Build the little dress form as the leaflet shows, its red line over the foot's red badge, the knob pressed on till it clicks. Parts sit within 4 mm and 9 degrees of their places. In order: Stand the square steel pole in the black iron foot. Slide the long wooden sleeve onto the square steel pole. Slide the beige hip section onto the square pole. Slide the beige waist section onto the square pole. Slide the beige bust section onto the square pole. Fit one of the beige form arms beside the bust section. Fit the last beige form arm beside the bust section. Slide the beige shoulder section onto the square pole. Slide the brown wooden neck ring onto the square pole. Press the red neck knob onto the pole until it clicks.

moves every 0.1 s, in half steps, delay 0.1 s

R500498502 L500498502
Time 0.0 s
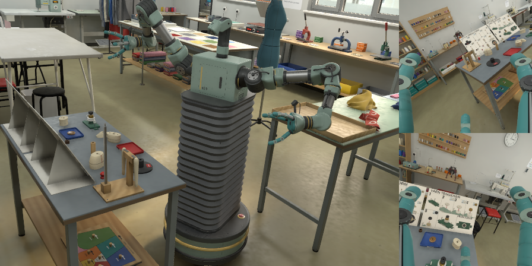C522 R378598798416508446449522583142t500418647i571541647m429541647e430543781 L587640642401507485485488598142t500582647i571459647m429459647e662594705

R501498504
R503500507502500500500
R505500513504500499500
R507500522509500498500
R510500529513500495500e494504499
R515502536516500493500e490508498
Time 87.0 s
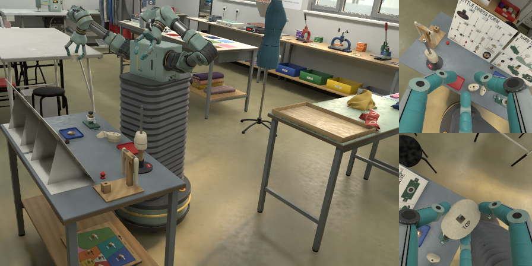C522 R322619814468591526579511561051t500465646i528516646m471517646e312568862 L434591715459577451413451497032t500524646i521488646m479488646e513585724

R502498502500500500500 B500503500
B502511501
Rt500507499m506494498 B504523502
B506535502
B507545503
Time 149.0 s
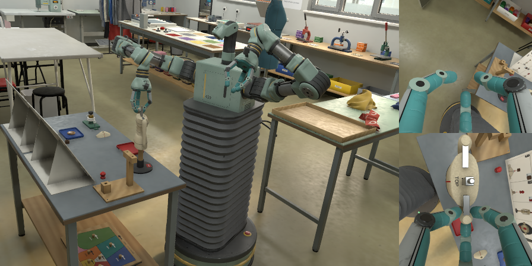C522 R439647674497597477401500514016t500484647i514509647m486508646e405588748 L538591603459577450413451496032t500524646i521488646m479488646e617584612

R502508500507500504500
R502510500507500504500
R502512500
R502512500
R502508502
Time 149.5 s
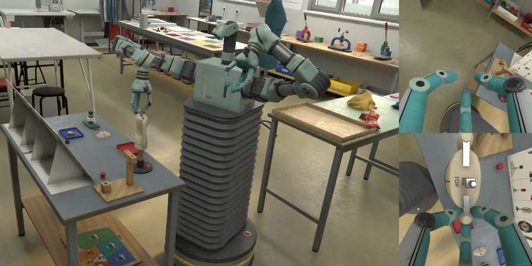C522 R439649673495598481401498514016t500484647i514509647m486508646e406588745 L538591603459577450413451496032t500524646i521488646m479488646e617584612

hold
hold
hold
Rt500505498i494495497m505496497
Rt500502499i498498499m502499499
Rt500499500i501500500m499500500
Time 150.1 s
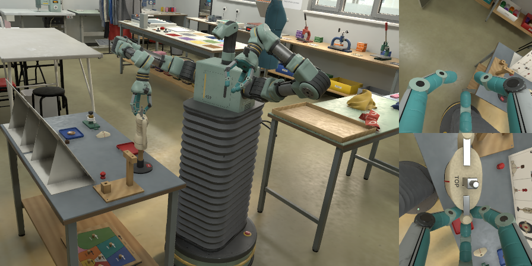C522 R439650673495598481401498514016t500484647i514509647m486508646e405588744 L538591603459576450413451496032t500524646i521488646m479488646e617584612

Rt500498500i502501500m498501500
Rt500497500i503502500m497502500
Rt500496500i504502500m496502500
Rt500491499i507504499m492504500
Rm494503500
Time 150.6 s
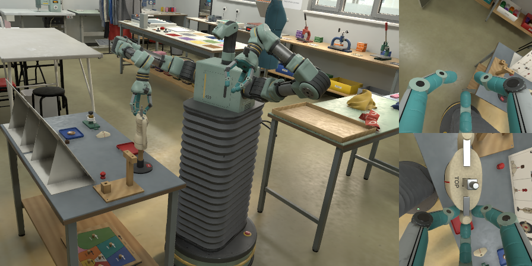C522 R439650673495598481401498514024t500480647i517510647m483510647e405588744 L538591603459577450413451496032t500524646i521488646m479488646e617584612

hold
Rt500499500i502501500
hold
hold
R502480502t500492500i507504500m493504500
R503458505
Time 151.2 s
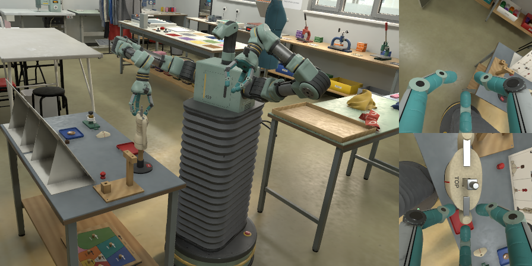C522 R439650673495598481401498514037t500473647i523514647m477513647e405588744 L538591603459577450413451496032t500524646i521488646m479488646e617584612

R503434507m494504500
R502420509
R500410510500502500500
R493416515502506498500
R469464530503518497500
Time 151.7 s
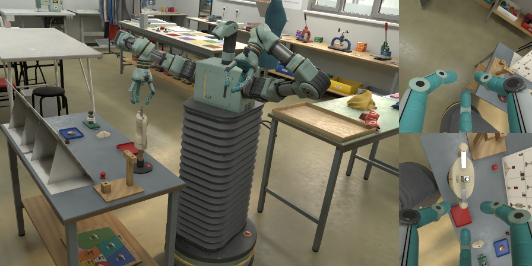C522 R439634675495598481401498515053t500465647i530518647m470517647e408582747 L538591603459576450413451496032t500524646i521488646m479488646e617584612

R441518546505530495500
R424562557507538495500
R422576559507540495500e485550560
R431586554507542495500
R438592550505542495500
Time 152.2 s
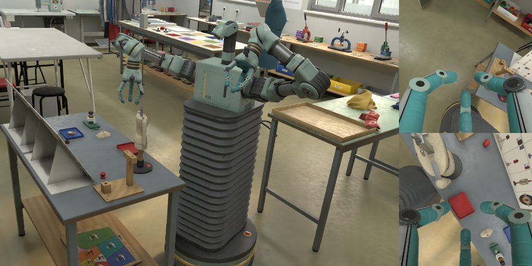C522 R425641685495599487408501539053t500465647i530518647m470518647e406587758 L538591603459577450413451496032t500524646i521488646m479488646e617584612

R445598543507542495500
R450602540507540495500
R455606535507540495500
R458608532505542495500
R461610528505542495500
